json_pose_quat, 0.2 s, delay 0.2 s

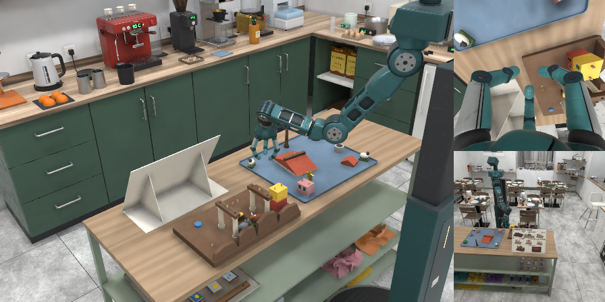R 521 198 182, 2 4 -100, -68 73 2, 37, tips 0 -28 151, 23 13 151, -23 13 151. Base. Camera -636 1324 1111, 68 -54 -49, -64 -77 -4
{"arm": {"position": [0.521, 0.198, 0.182], "rotation": [0.017, -0.366, 0.930, 0.017], "gripper": 0.037, "thumb": [0.000, -0.028, 0.151], "index": [0.023, 0.013, 0.151], "middle": [-0.023, 0.013, 0.151]}, "base": [0.000, 0.000, 0.000]}

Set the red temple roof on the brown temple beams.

{"arm": {"position": [0.563, 0.105, 0.173], "rotation": [0.025, -0.293, 0.956, 0.013], "gripper": 0.035, "thumb": [0.000, -0.026, 0.151], "index": [0.019, 0.011, 0.151], "middle": [-0.021, 0.012, 0.151]}}
